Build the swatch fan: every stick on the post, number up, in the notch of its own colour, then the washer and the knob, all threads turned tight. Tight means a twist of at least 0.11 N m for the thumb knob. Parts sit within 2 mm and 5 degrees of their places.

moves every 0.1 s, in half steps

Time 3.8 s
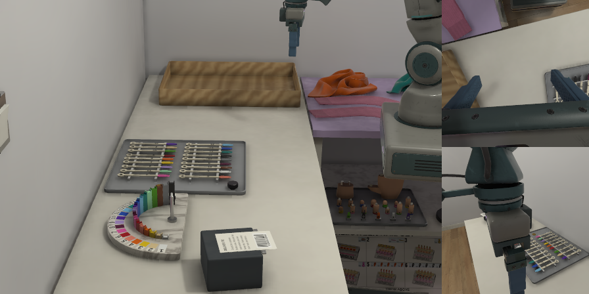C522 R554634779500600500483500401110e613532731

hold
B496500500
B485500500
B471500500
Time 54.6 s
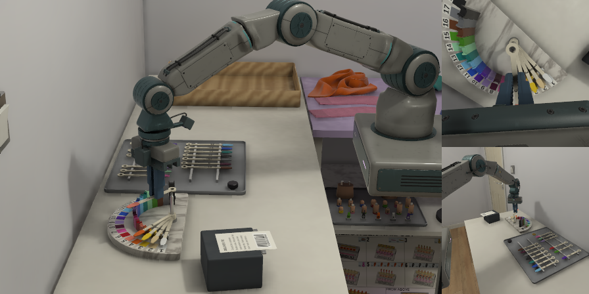C522 R466675618500600501570500428007e538585656

hold
R500500500500500500500
hold
R502502501
R499508502
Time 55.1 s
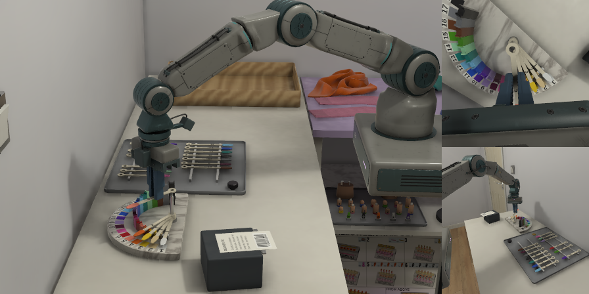C522 R465676618500600500569500428007e538586656

R497516501
R498518499
R500516500
hold
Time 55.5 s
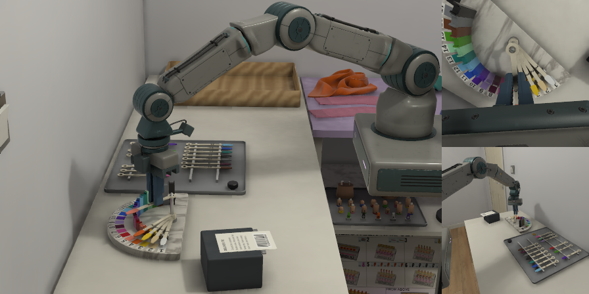C522 R465679618500600501569500428007e538588655

R500502500
R500500500
hold
R500502500
R500518500
R500534500
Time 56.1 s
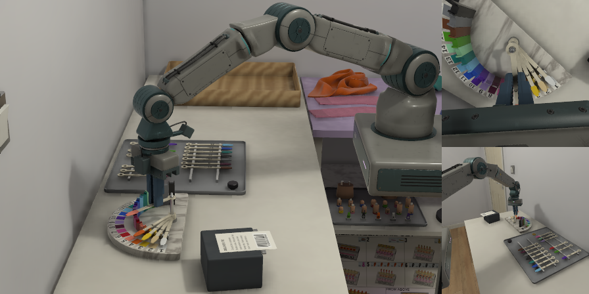C522 R465681618500600500569500428007e537589655

R500542500
R502540501
R500528500
R499516502
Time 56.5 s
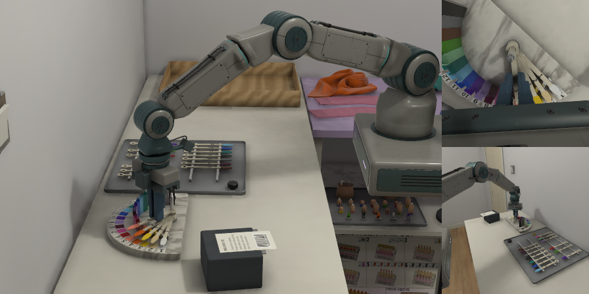C522 R465689618500600501569500428007e536593654

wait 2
R500500500
hold
R500500500500500500510
hold
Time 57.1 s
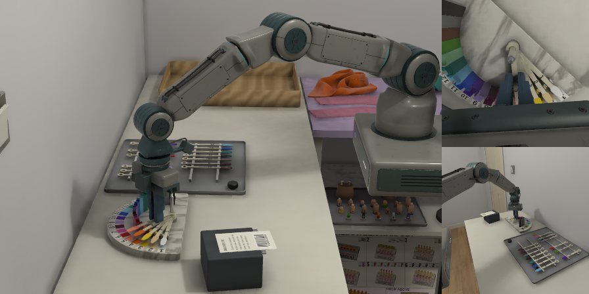C522 R465690618500600501569500428007e536593654

hold
hold
R500498500
R500492500
R500480500
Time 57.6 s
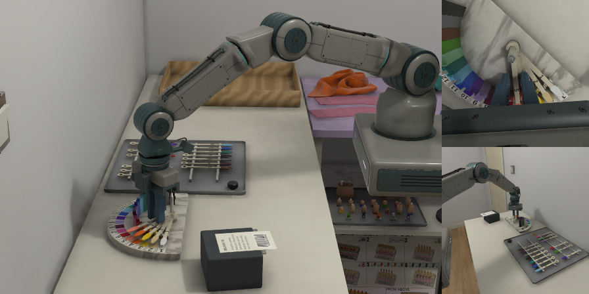C522 R465689618500600500569500428017e536593654

R502456501
R501436503
R498428510500496500500
R496438524500486500500
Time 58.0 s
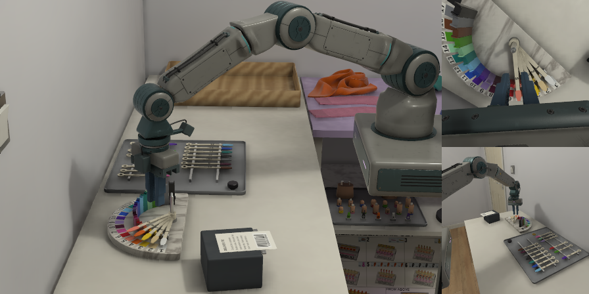C522 R465677619500600500570501429017e538586656

R493460555500466500500
R488482588501446498500
R483496610501432498500
R481500620498424499500
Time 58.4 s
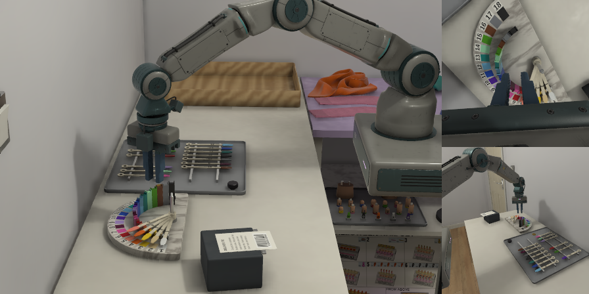C522 R463672635500600501591500459017e537579668

R482500622498422499500e489480580
R482504624500422500500
R482512622502422501500
R482520624502422501500
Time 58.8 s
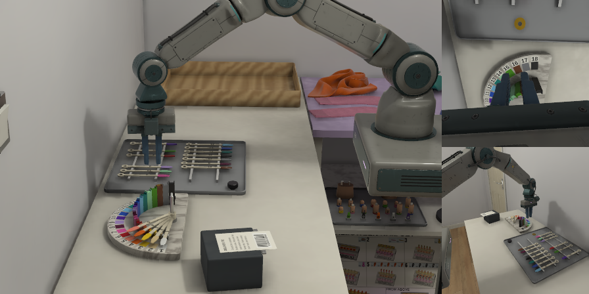C522 R459673662500600500599500516017e535576686

R482526624501422498500
R482530622501422498500
R482530622500422500500
R482530622500422500500
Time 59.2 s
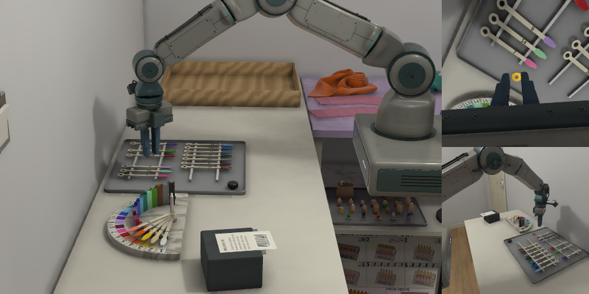C522 R456679689500600500573500568017e533581704

R482530624500422500500
R482530622500424500500
R484528614500428500500
R486524598500436500500
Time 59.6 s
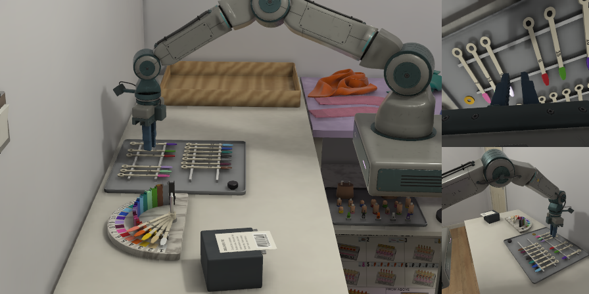C522 R452685715500600500525500597017e532590721

R491518565500456500500
R495510535500476500500e504526532
R497502514e506514522
hold
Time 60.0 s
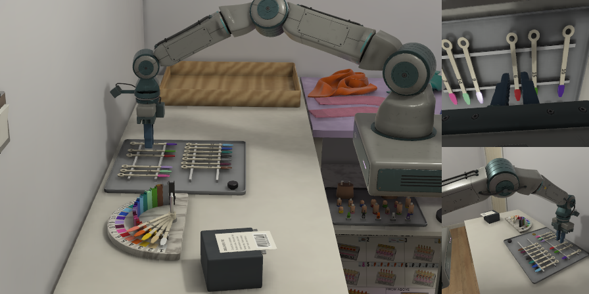C522 R451688725500600500503500600017e532597728

R501500498
hold
hold
R500500500
R500502500
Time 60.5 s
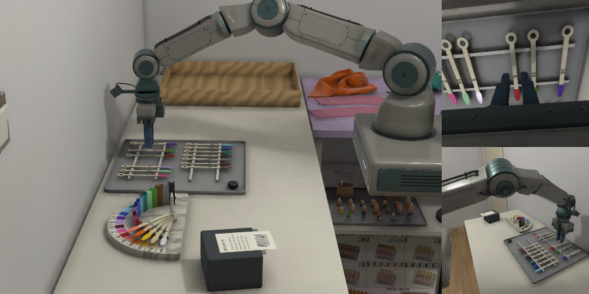C522 R451688725500600500504500600017e532597728

R498508499
R499520497
R499532497
R500534500
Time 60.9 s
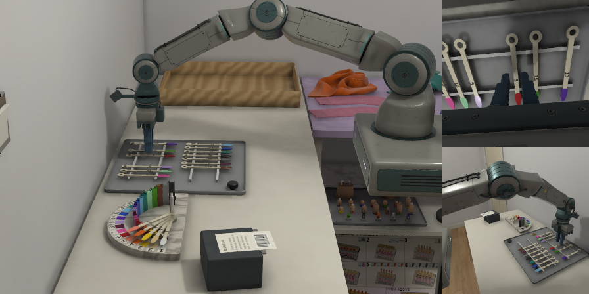C522 R451692725501600500504500600017e531599727

R500524500
R500512500
hold
hold
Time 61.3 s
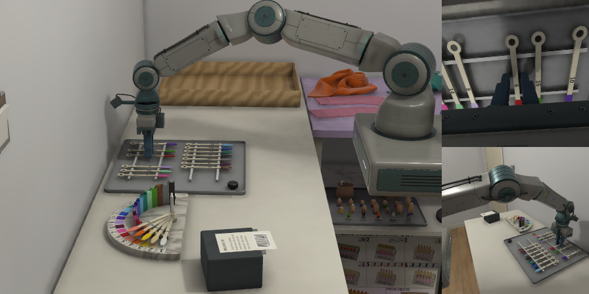C522 R450695725501600500504500600017e531601727

R500500500500500500483
hold
hold
hold
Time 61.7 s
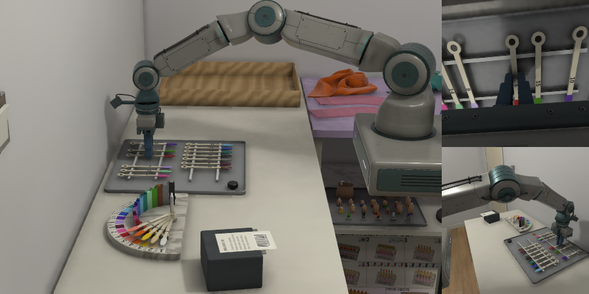C522 R450695725501600500504500600007e531601727

hold
hold
R501492503
R500480500
R501456492499506502500
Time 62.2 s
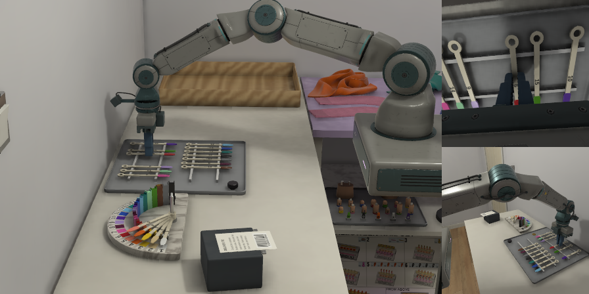C522 R450694725500600500504500600007e531600727

R504432476500516500500
R507416445500536500500
R510416411500558500500
R512434391500574500500
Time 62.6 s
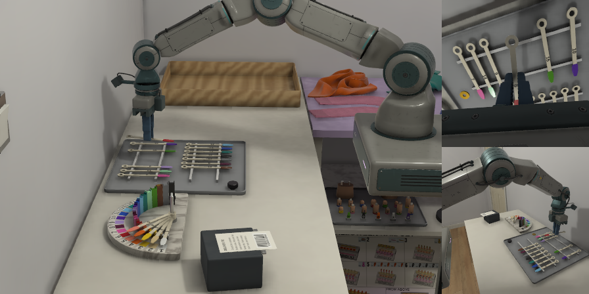C522 R452677713499600500530500595007e534587722

R514458381501580498500
R515480379501582498500
R516494377500584500500
R516500377500584500500
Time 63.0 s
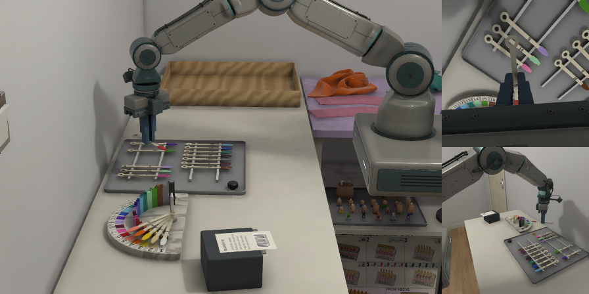C522 R455672687500600500579500561007e534579705

R515500379500584500500
R515500379500584500500
R515500379499584502500
R513500378499582502500
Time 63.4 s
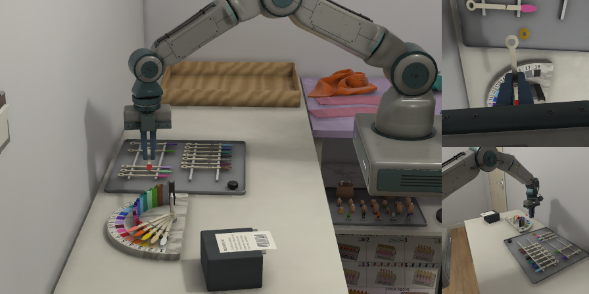C522 R458672660500600500600500502007e534578686

R513500378500582500500
R516500377500584500500
R515502379500584500500
R514508387497578501500
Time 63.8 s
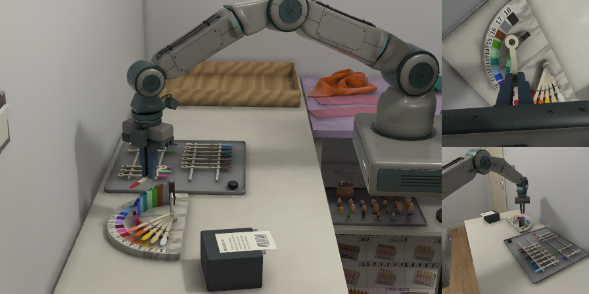C522 R460672634500600501583500444007e535582668

R512518401497568501500
R510518433500546500500
R505514465500524500500
R501506487500510500500
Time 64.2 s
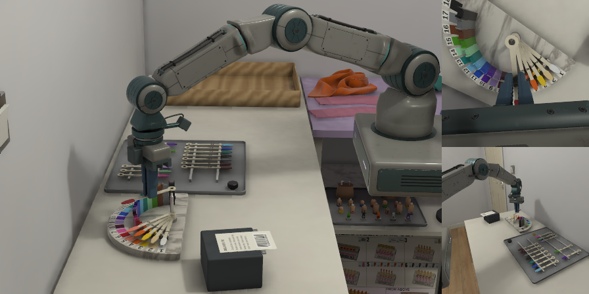C522 R462675618500600500557500418007e536589657

hold
hold
hold
R499508502
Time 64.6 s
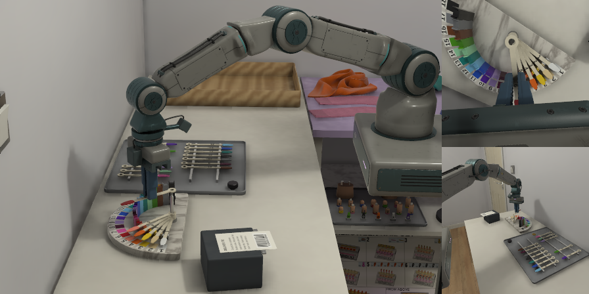C522 R462675618500600500556500417007e536590657

R499516502500502500500
R498520499
R498516499
R500508500
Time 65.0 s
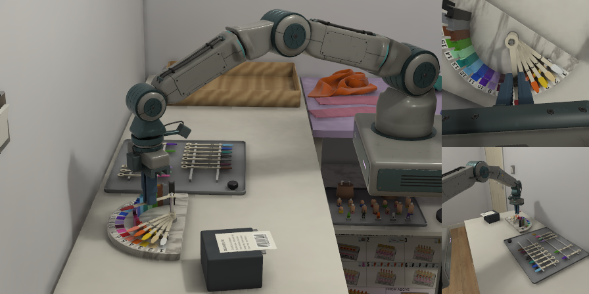C522 R462679618500600501555500417007e535592656

hold
hold
hold
R500516500
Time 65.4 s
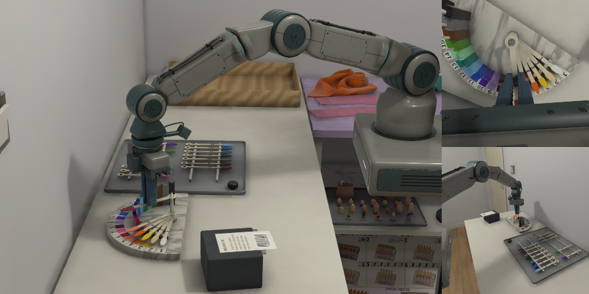C522 R462680618500600500556500417007e535592656

R500532500
R500540500
R500536500
R500526500
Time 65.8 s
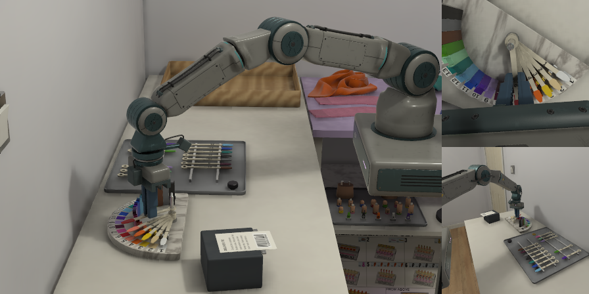C522 R462688618500600501556500417007e534596656

R500516500
R500506500
hold
hold
R500500500500500500510
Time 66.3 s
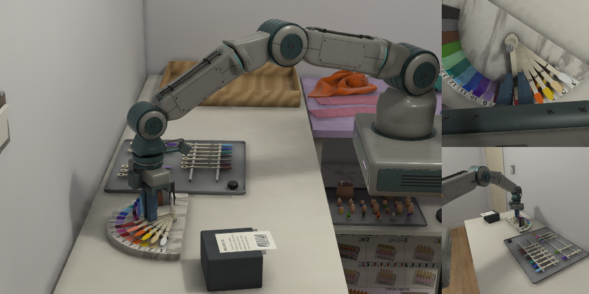C522 R462689618500600500556500417007e534597656

hold
hold
hold
R500496500
R500488500
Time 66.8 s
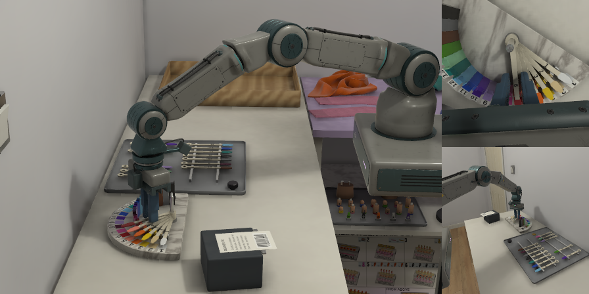C522 R462689618500600500556500417017e534597656

R502468501
R502444501
R499432508500492500500
R496434520500480500500
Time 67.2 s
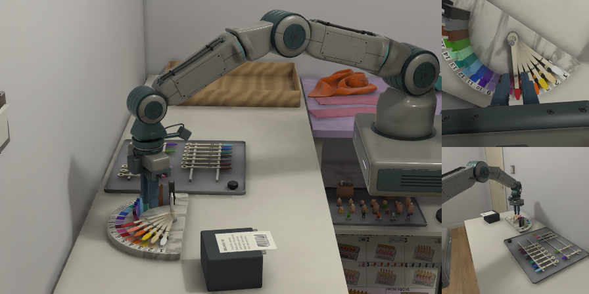C522 R462678618500600500557500418017e535591657

R492452542500460500500
R488474566500436500500
R486492583500420500500
R483500590501412498500
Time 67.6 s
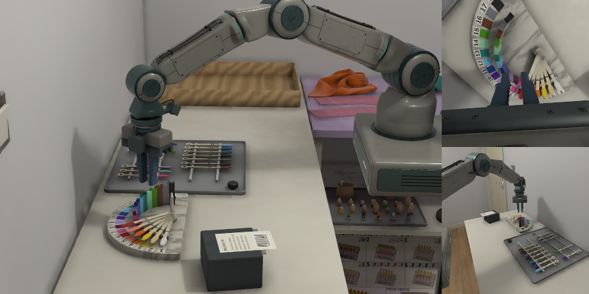C522 R460672631499600500587501450017e535584667

R484508593501408498500
R484516593500408500500
R484522593500408500500
R484528593500406500500
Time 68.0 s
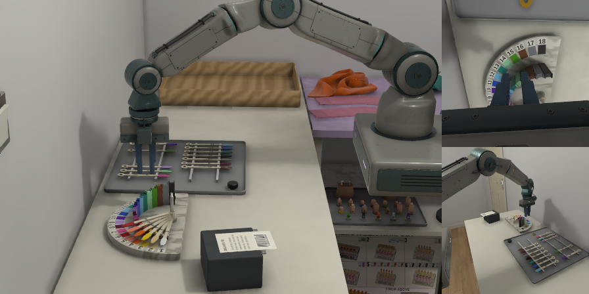C522 R456675651500600500599500516017e532583682

R484532593500406500500
R484532593501408498500
R482530592500408500500
R482530592500408500500
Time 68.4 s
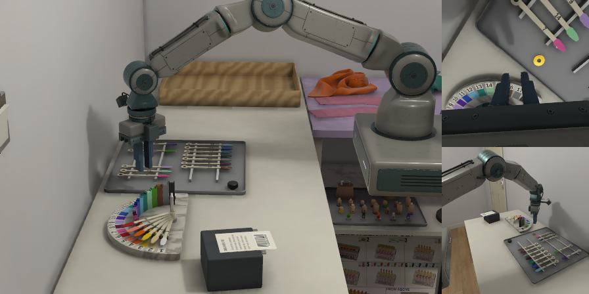C522 R453682671500600500565500576017e529587697

R485528589500412500500
R486526581500418500500
R490520563500436500500
R493514538500462500500
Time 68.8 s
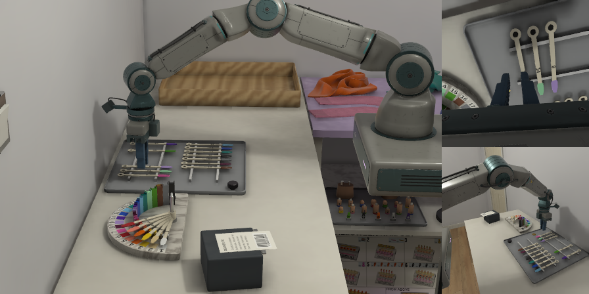C522 R450687689500600500512500599017e528593709

R498506516500482500500
R500502506
hold
hold
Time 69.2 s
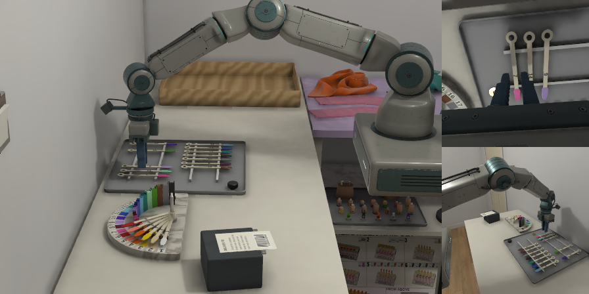C522 R450688691500600500504500600017e528594711

hold
hold
R500506500
R501512498500498500500
R501526498
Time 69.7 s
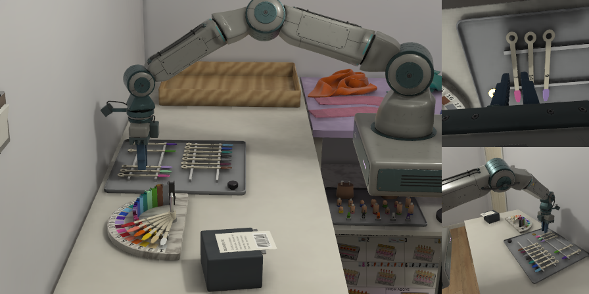C522 R450690691500600500503500600017e528595710

R501534498
R500530500
R500518500
hold
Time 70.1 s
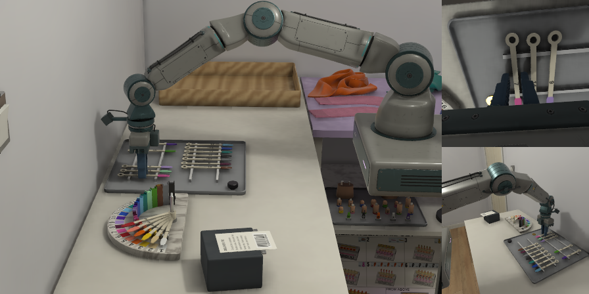C522 R450695691500600500503500600017e527599710

hold
R500500500500500500483
hold
hold
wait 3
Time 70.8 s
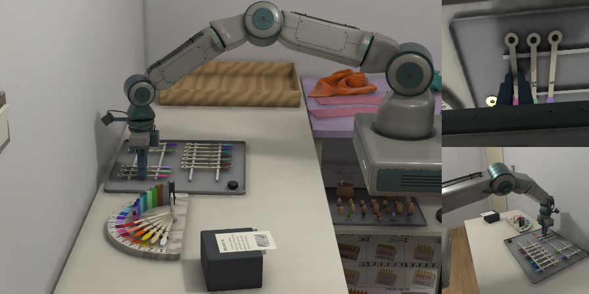C522 R450695691500600500503500600007e527599710

R502492501
R501480498500502500500
R503456488500514500500
R504432474500530500500
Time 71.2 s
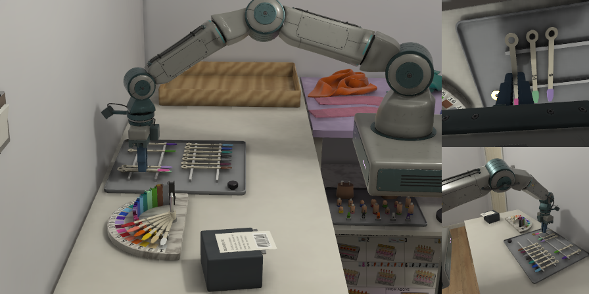C522 R450689689500600500510500599007e527596710

R508416449500556500500
R512416427500580500500
R513436415502592501500
R515460411500596500500
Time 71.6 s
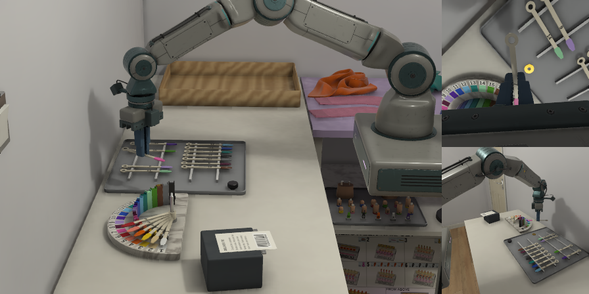C522 R452673673500600500565500576007e531584700

R515482409500598500500
R515494411500598500500
R513498410500598500500
R513500410500598500500
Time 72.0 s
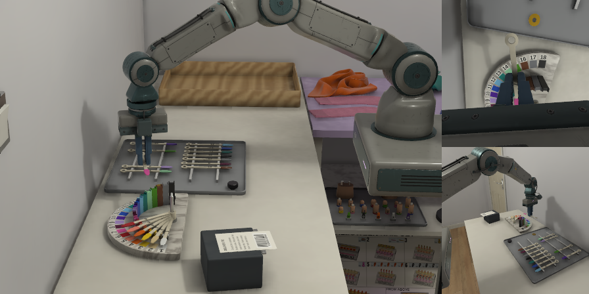C522 R455672653500600500599500513007e532582684

R515500411500600500500
R515500411500600500500
R515504411499598502500
R515510411499596502500
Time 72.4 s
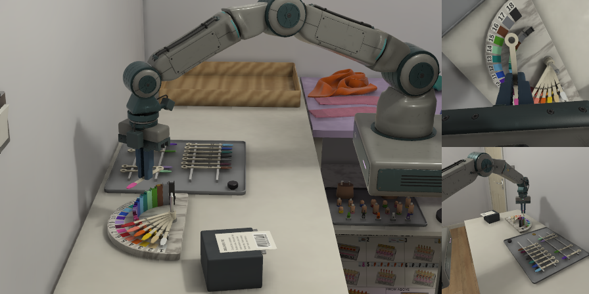C522 R458672634500600500582500443007e534584669

R514514417500592500500
R512516429498582499500
R507514451497556501500
R504506474499528502500
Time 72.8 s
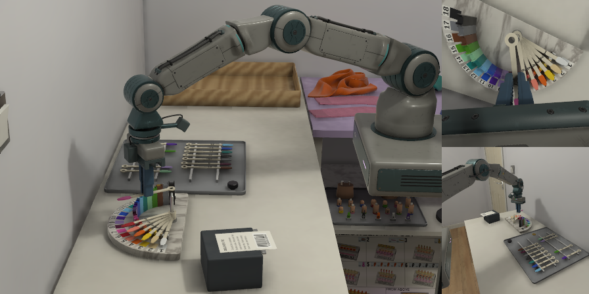C522 R460675620500600500544500410007e535590658

R501502492500512500500
R501500498
hold
hold
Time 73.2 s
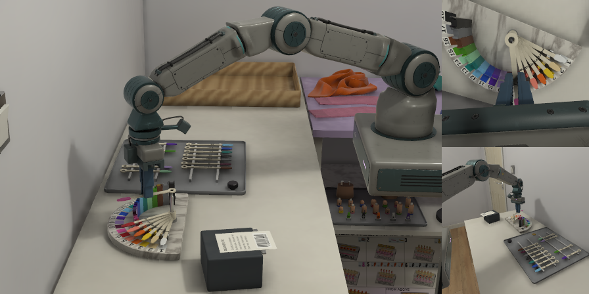C522 R460675620500600500541500409007e536591657

R500508500
R497516501
R499520502
R499516502
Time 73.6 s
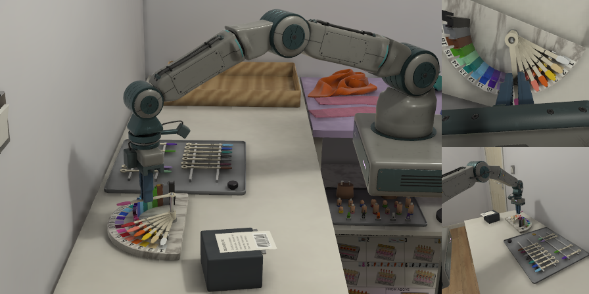C522 R460679620500600500541500409007e535592657

hold
R500504500
hold
hold
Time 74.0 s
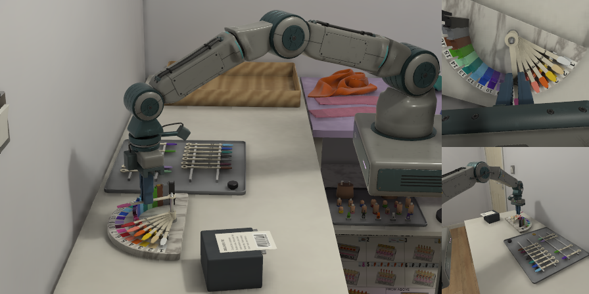C522 R460679620500600500541500409007e535593657

R500514500
R500530500
R500538500
R500534500
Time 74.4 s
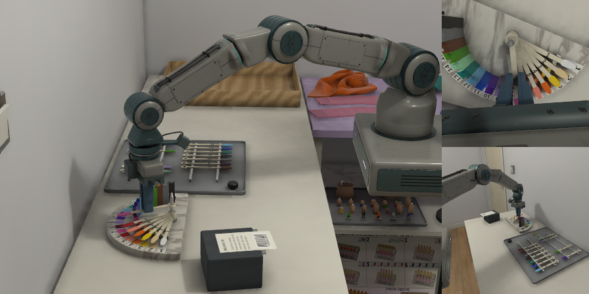C522 R460685620500600500541500409007e534595656

R500524500
R500514500
hold
R502502501
